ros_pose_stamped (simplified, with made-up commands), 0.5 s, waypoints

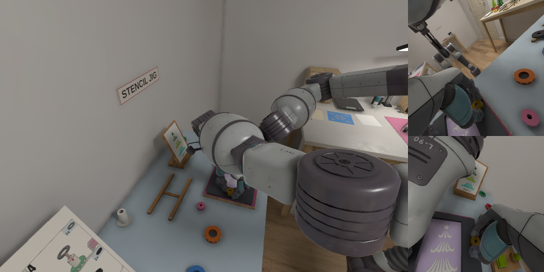R 651 -255 47, -1 0 -100, 81 -59 -1, 19, tips 21 37 153, 34 77 154, 9 76 154. L 674 -106 45, -1 -1 -100, 92 -39 0, 18, tips 22 -37 153, 34 -78 154, 8 -74 153. Base. Camera 694 402 625, 13 -81 -57, -99 -16 1
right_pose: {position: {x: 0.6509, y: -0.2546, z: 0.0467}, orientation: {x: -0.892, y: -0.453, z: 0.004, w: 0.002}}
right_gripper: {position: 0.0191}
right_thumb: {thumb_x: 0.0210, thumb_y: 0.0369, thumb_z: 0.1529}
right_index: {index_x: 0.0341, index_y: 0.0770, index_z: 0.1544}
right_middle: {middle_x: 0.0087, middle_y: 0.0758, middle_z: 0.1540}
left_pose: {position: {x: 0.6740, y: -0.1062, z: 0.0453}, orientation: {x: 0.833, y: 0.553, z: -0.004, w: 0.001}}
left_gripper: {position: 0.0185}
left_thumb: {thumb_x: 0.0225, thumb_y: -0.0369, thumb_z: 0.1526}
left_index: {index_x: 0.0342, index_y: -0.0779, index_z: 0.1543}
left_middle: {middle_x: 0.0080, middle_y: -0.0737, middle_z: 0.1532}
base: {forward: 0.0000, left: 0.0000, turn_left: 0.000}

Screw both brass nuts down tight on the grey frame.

right_pose: {position: {x: 0.6511, y: -0.2558, z: 0.0476}, orientation: {x: -0.877, y: -0.480, z: 0.005, w: 0.003}}
right_gripper: {position: 0.0245}
right_thumb: {thumb_x: 0.0210, thumb_y: 0.0334, thumb_z: 0.1527}
right_index: {index_x: 0.0341, index_y: 0.0806, index_z: 0.1546}
right_middle: {middle_x: 0.0086, middle_y: 0.0788, middle_z: 0.1542}
left_pose: {position: {x: 0.6728, y: -0.1054, z: 0.0474}, orientation: {x: 0.816, y: 0.578, z: -0.001, w: -0.001}}
left_gripper: {position: 0.0235}
left_thumb: {thumb_x: 0.0227, thumb_y: -0.0337, thumb_z: 0.1524}
left_index: {index_x: 0.0346, index_y: -0.0814, index_z: 0.1545}
left_middle: {middle_x: 0.0080, middle_y: -0.0773, middle_z: 0.1534}
base: {forward: 0.0000, left: -0.0001, turn_left: 0.000}
